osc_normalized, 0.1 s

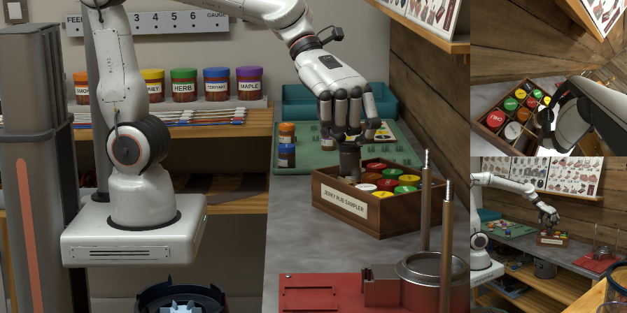R 513 -194 140, 7 -3 -100, 59 -81 7, 19, tips 24 39 156, 25 94 157, 9 64 90, -14 61 80, -31 60 73. Base. Camera 410 -1591 509, -8 96 -26, 100 7 -4

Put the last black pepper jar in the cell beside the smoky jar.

[-0.003, 0.000, -0.015, -0.002, 0.007, 0.000, 0.95, 0.000, 0.000, 0.000, 0.000, 0.000, 0.000, 0.000, 0.000, 0.000, 0.000, 0.000, 0.000, 0.000, 0.000, 0.000, 0.000, 0.000, 0.000]
